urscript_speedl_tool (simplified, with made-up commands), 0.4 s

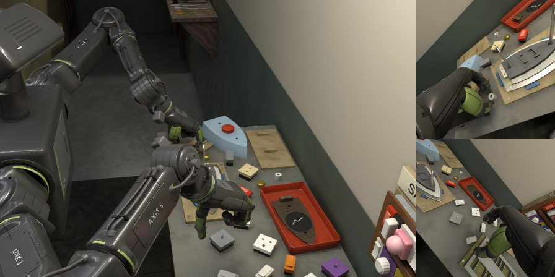R 41 629 645, 0 100 0, 87 0 49, 68, tips 15 5 125, 24 88 126, 6 88 126, -10 40 66, -21 39 59. L -45 739 1061, 0 100 0, -97 -1 -23, 31, tips 15 -24 124, 24 -70 125, 7 -70 125, -10 -40 66, -22 -39 59. Base. Camera 782, 1 55 84, 100 -3 0

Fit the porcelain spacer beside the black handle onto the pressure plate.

right: speedl(in_tool([0.002, 0.001, 0.000, 0.00, 0.00, 0.00]), a=5)
right: rq_move(74)
right: set_thumb([0.000, 0.000, 0.000])
right: set_index([0.000, 0.000, 0.000])
right: set_middle([0.000, 0.000, 0.000])
right: set_ring([0.000, 0.000, 0.000])
right: set_little([0.000, 0.000, 0.000])
left: speedl(in_tool([-0.003, -0.004, 0.001, 0.00, 0.00, 0.00]), a=5)
left: rq_move(172)
left: set_thumb([0.000, 0.000, 0.000])
left: set_index([0.000, 0.000, 0.000])
left: set_middle([0.000, 0.000, 0.000])
left: set_ring([0.000, 0.000, 0.000])
left: set_little([0.000, 0.000, 0.000])
set_base([0.000, 0.000, 0.000])
